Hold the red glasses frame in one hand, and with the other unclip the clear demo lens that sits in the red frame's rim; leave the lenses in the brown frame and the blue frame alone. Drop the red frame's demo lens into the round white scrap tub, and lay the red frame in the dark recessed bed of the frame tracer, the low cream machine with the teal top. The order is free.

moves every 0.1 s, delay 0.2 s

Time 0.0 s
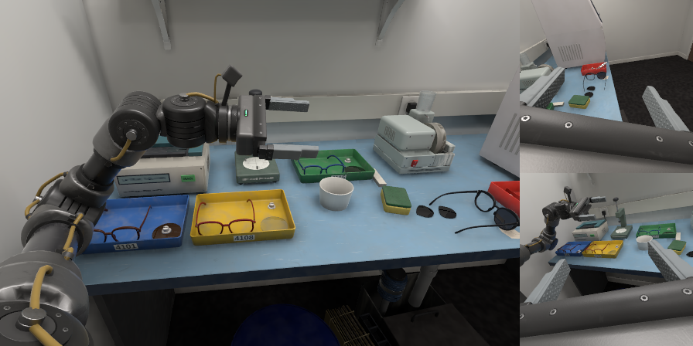C530 R577541286449507586586501551110e649565185 L524542368600507505502535406110e410579355

hold
R500497500 L500497500
R500491500e500491500 L500491500e500491500
R500482500e500482500 L500482500e500482500
R500474499e500475500 L500474500e500475500
R499470499e500472501 L499470499e501472502
R500473500e500474502 L500473499e501474502
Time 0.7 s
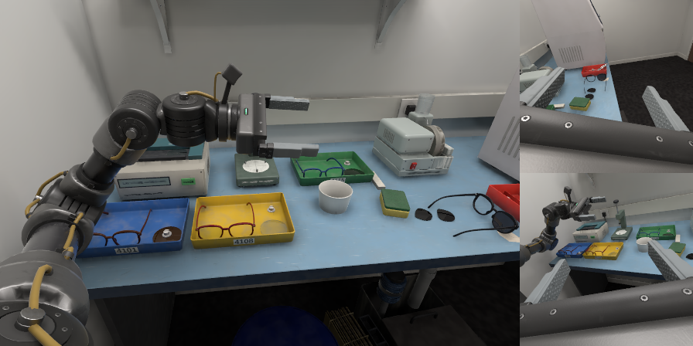C530 R578541286449507586586501551110e650565185 L524541368600507505502535406110e411579355

R500478500e500478501 L500478500e501479500
R500480500e500480500 L500480501e500480499
R500477500e500477499 L500477500e500477499
R500479500e500477498 L500479499e498477498
R500486500e499484498 L500485499e498483498
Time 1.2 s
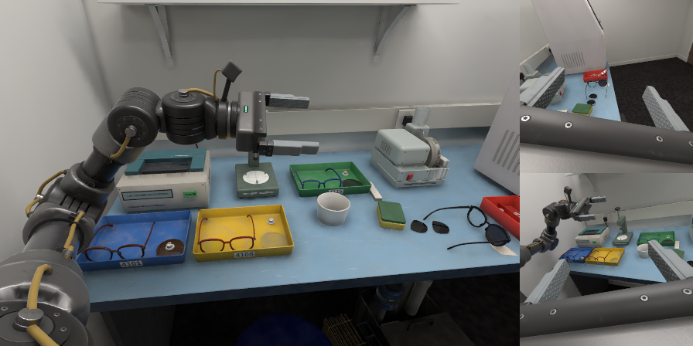C530 R577540286449507586586501551110e650564185 L524541368600507505502535406110e411578355

L500494500
R500499500
hold
hold
hold
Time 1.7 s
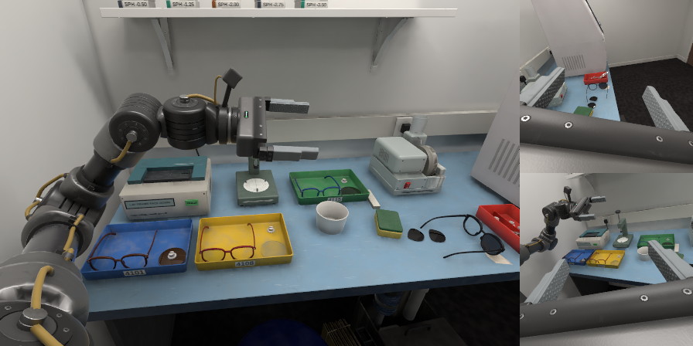C530 R577542286449507586586501551110e649566185 L524542368600507505502535406110e410580355

L500499498495505499460
L501500498489511498460
L504503498482517497460
L506507499477521497460
L509512501474524497460
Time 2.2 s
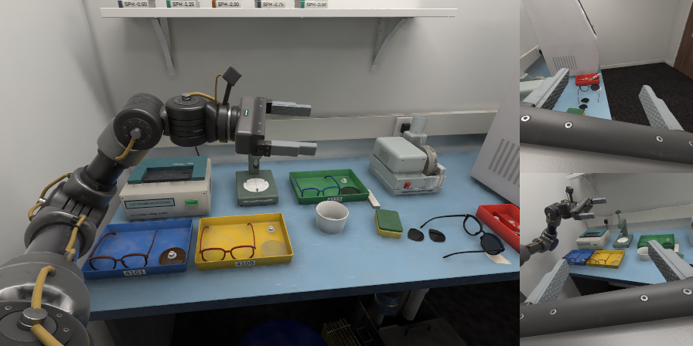C530 R577542286449507586586501551110e650566185 L524542367600505492491523403084e413582355

L512517504472527499460
L513525507472528501460
L512533511472528504460
L506543513475526509460
L499549514479523512500
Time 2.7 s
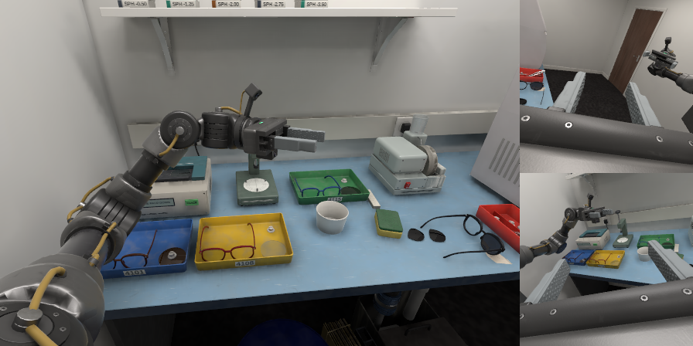C530 R577542286449507586586501551110e649566185 L529552370587491451451480415043e428587360

L490545513485517513500
L484537510491511512500
L481531507496508511500e508461509
L480531506498506511500e507463508
L474534507500505514500
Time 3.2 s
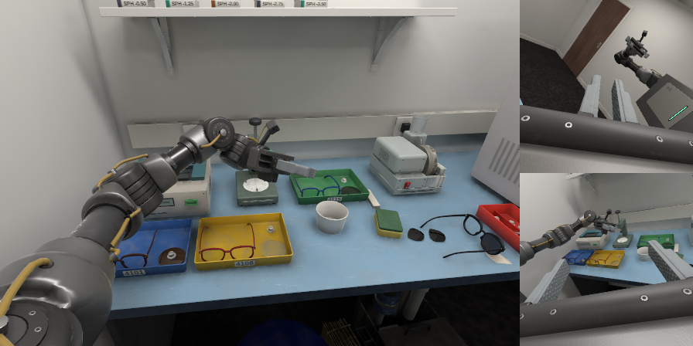C530 R577542286449507586586501551110e649566185 L525572375573492432437451439017e436572365

L465539506503504517500
L453542505506503520500
L447543503509501521500
L442543503512499523500
L441543502515497524500
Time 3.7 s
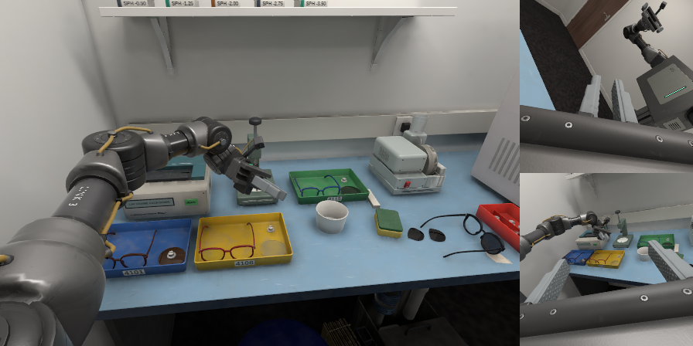C530 R577542286449507586586501551110e649565185 L507590378568514429449439439017e431555365

L442540501518495525500
L444536500521494526500
L448533500523494526500
L454529501523493525500
L463526502523493525500
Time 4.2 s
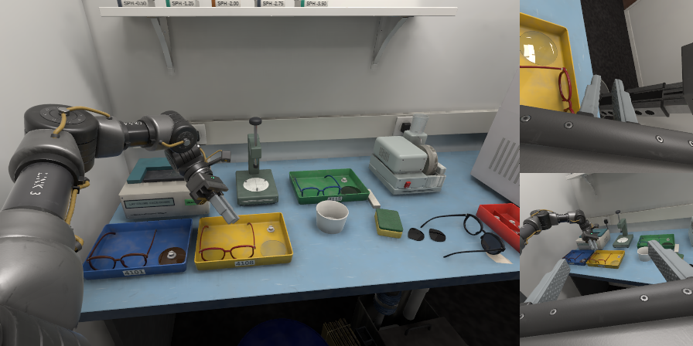C530 R577542286449507586586501551110e649565185 L480608379559559445479446419017e412543358

L469523504524492525500
L477519504523493522500
L484515504521493519500
L491511504517495516500
L496507503513496512500
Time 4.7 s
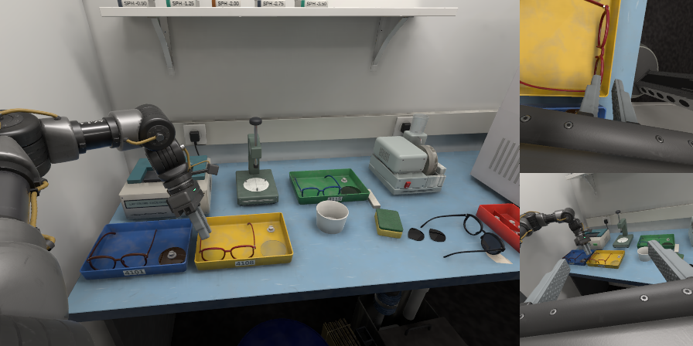C530 R577542286449507586586501551110e650565185 L466618380536591480506476403017e399544350

L499504502508498507500
L500502501504499503500
hold
hold
hold
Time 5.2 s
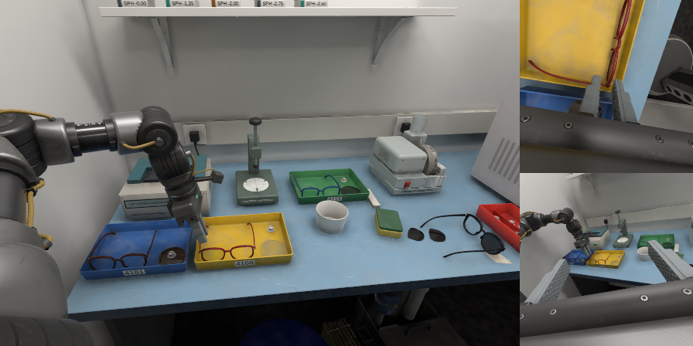C530 R577542286449507586586501551110e649565185 L465620381525597493511490401017e399544350

L504505497
L508510494501501501500
L511517492
L511521493
L509523495500501500500e507511506
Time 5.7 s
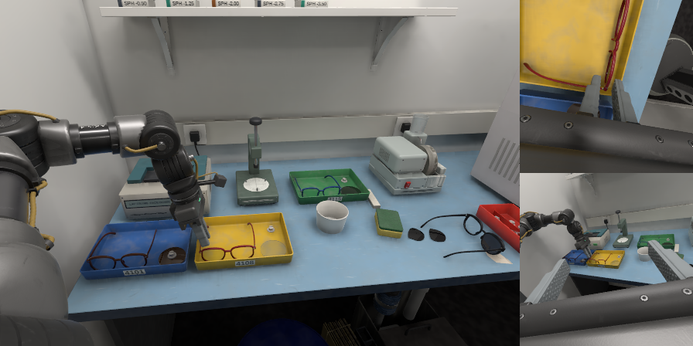C530 R577541286449507586586501551110e650565185 L468624379524597494510491401017e401544351

L506522497
L504517499
L503512499
L502506499
hold
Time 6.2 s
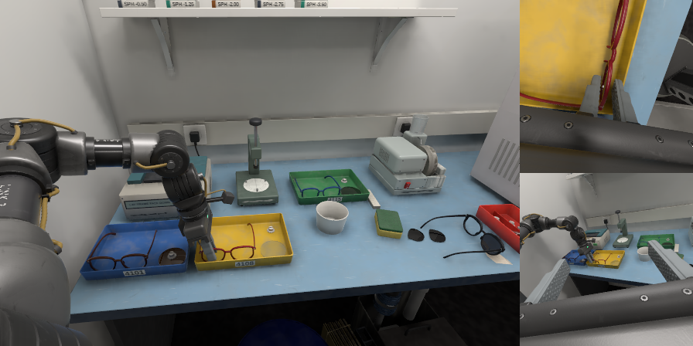C530 R577542286449507586586501551110e650566185 L471634378524597493510491401017e404548353

hold
hold
R500500500500500500496 L500500500500500500496
hold
R500500500500500500496 L500500500500500500496
R500500500500500500496 L500500500500500500497
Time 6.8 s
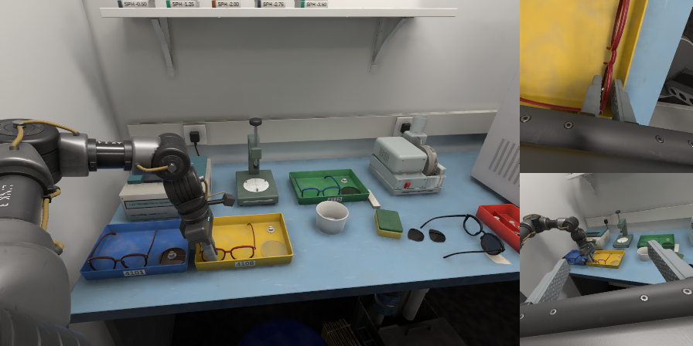C530 R577542286449507586586501551106e649566185 L471634378524597493510491401013e404548354

L500500500500500500497
R500500500500500500496
L500500500500500500497
R500500499500500500496
hold
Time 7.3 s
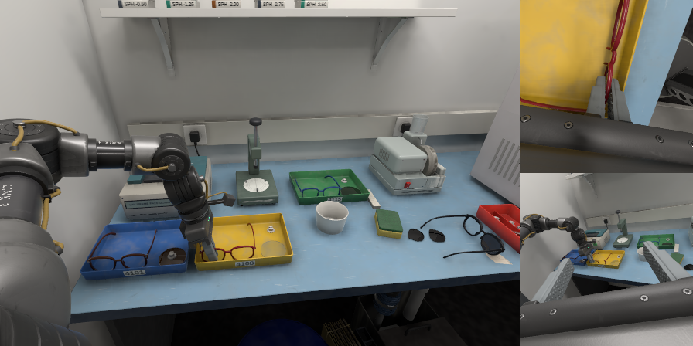C530 R577542286449507586586501551098e649566185 L471634378524597493510491401004e404548354

R500500500500500500496
hold
R500500500500500500496 L500500500500500500506
hold
R500499499500500500496
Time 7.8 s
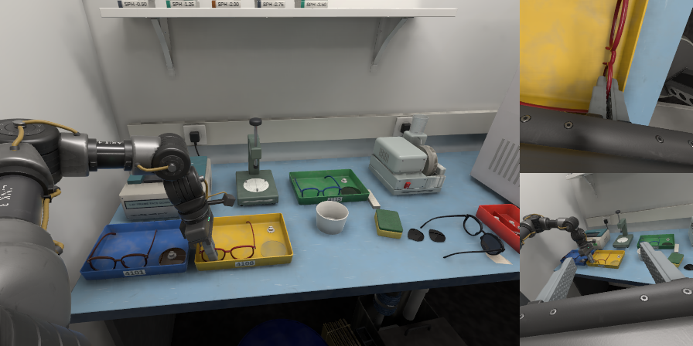C530 R577542286449507586586501551086e649566185 L471634378524597493510491401003e404548354

hold
R500500500500500500496
hold
R500500500500500500496
hold
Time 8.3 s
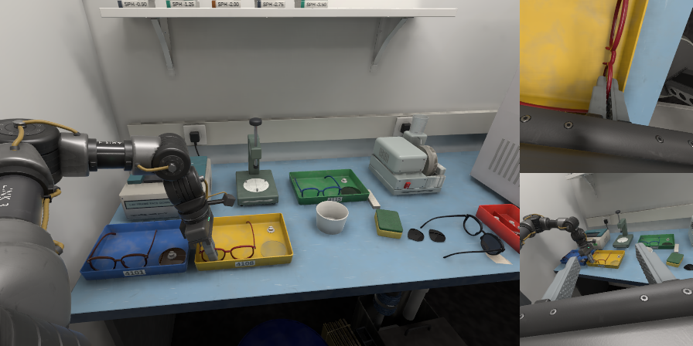C530 R578542286449507586586501551078e649566185 L471634378524597493510491401004e404548354

R500500500500500500496
R500500500
R500500500500500500496
hold
R500500500500500500496
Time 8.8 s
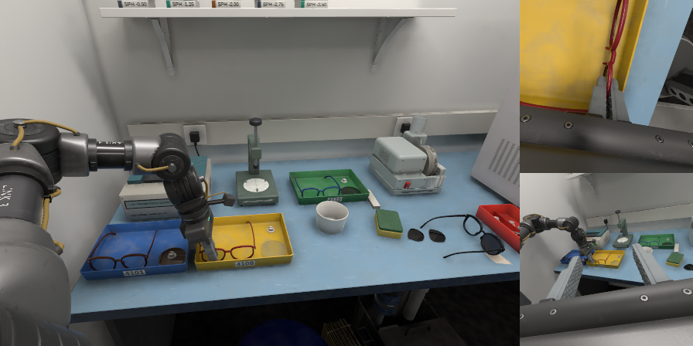C530 R578542286449507586586501551066e649566185 L471634378524597493510491401004e404548354

hold
R500500500500500500496
hold
R500500500500500500496
hold
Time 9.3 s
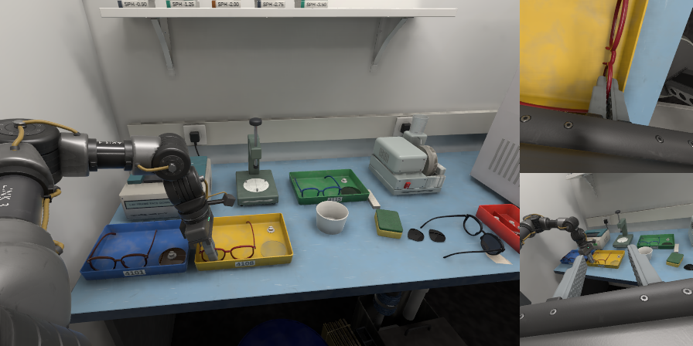C530 R578542286449507586586501551058e649566185 L471634378524597493510491401004e404548354

R500500500500500500496
hold
R500500500500500500496
hold
R499500500500500500496
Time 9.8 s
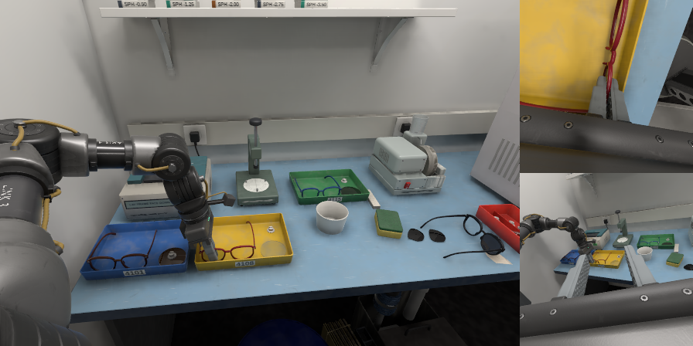C530 R578542286449507586586501551046e649566185 L471634378524597493510491401004e404548354

hold
R500499500500500500496
hold
R500500499500500500496
R500500499
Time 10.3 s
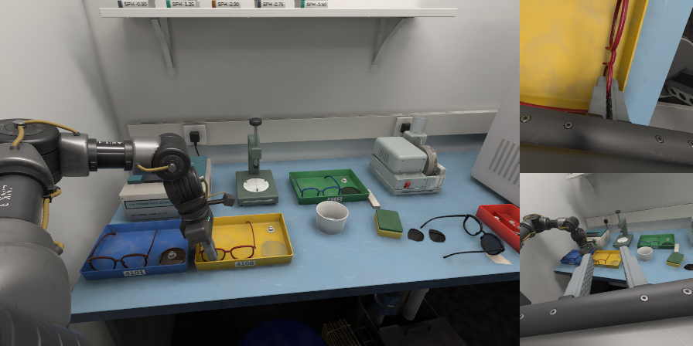C530 R577542286449507586586501551038e649566185 L471634378524597493510491401004e404548354

R500500500500500500496
L500494500
L500485500
L500472500
L500461499
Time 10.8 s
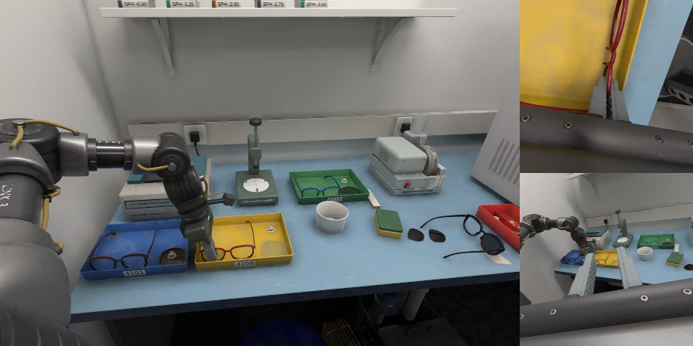C530 R577542286449507586586501551030e649566185 L471632378524597493510491401004e403548353

R500500499498497504500 L501459500501499500500
R499499499495492511500 L504463502504499500500
R500498500491487520500 L514475505507499499500
R502495503487482527500 L528486509509499499500e516486507
R506494506484480530500 L543495514510499498500
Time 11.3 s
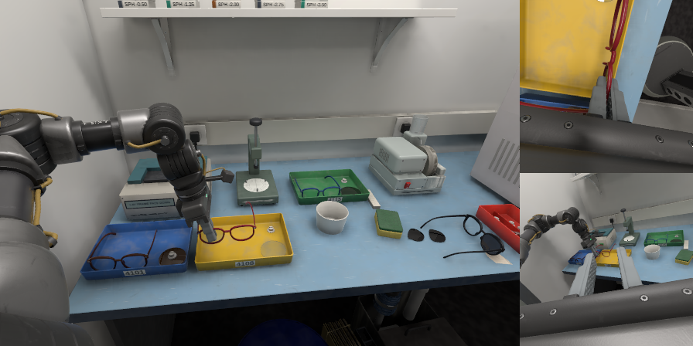C530 R577542286441505581580515558030e649568185 L473616379525597498511496401004e402543352

R509492510482479529500 L555500518510500498500
R510493513483481526500 L562503519509502498500
R509493516484483522500 L565504519508504497500
R508493518485485520500 L565504520508504497500e555492517
R507493520486486517500 L565504520507505496500e555495514
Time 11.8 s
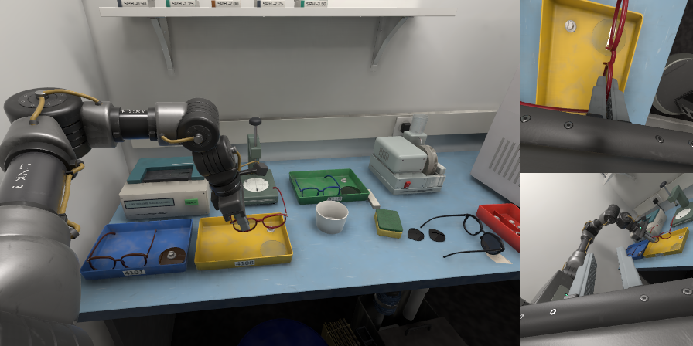C530 R581538291419493558542561567030e648576194 L498615386527596512509510401004e421537361

R507494522486487516500 L565504520507506496500e555497511
R506495525487488514500 L565504521506507496500
R504497529486488513500 L565502522507509495500
R501498533485488512500 L565500523507510494500
R498500540484488511500 L565497523508513492500
